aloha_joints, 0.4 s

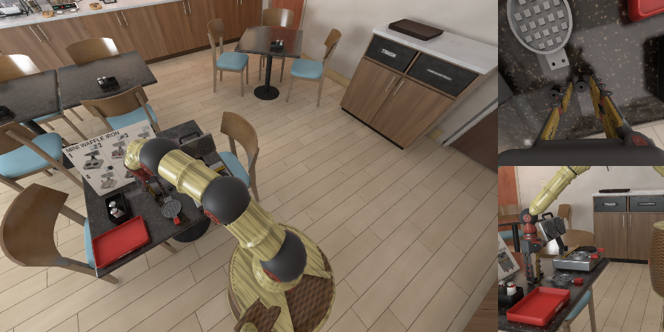R joints -11 52 26 57 1 45 37, 751 144 787, 0 1 -100, 45 89 1, 39. Torso joints 250. Camera 33 142 1732, 41 -42 -81, -71 -70 1
[-0.193, 0.901, 0.451, 0.992, 0.013, 0.788, 0.653, 0.30, 0.250]

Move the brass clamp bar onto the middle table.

[-0.193, 0.892, 0.450, 0.996, 0.013, 0.793, 0.656, 0.30, 0.250]
